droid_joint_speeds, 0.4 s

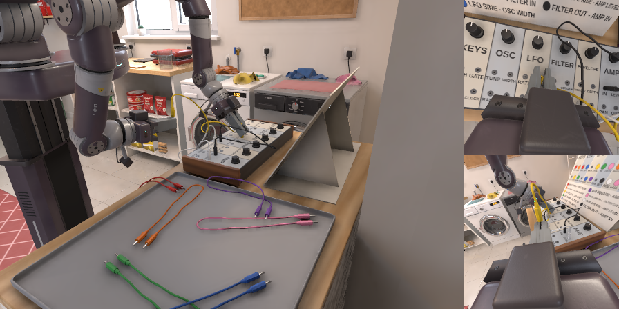R joints 21 53 60 92 -75 -90 -23, 353 -70 1022, 56 82 -10, 82 -57 -1, 2. L joints -2 55 30 93 -21 -40 1, 529 119 933, 61 -25 -75, -38 -92 0, 10. Torso joints 879. Base. Camera 655 -825 1286, -16 89 -42, 99 16 -3

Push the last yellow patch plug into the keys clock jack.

[0.01, 0.00, 0.01, 0.00, -0.01, 0.00, -0.01, 1.00, 0.00, -0.03, 0.00, 0.02, 0.00, 0.01, 0.00, 0.74, 0.000, 0.000, 0.000, 0.000]
